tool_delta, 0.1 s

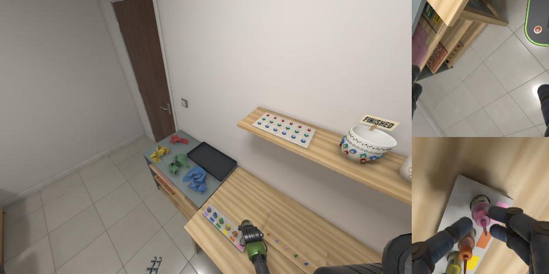R 220 981 232, -2 100 -8, -22 -9 -97, 17, tips 0 -17 146, 12 17 147, -12 17 146. L -217 833 43, 3 88 48, -4 48 -88, 126, tips 0 75 145, 12 -74 147, -12 -74 147. Base. Camera 1845, 0 65 76, 100 0 0

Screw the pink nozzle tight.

R500500502500500500490t500506500i500494500m500496501 L500500500500500500500
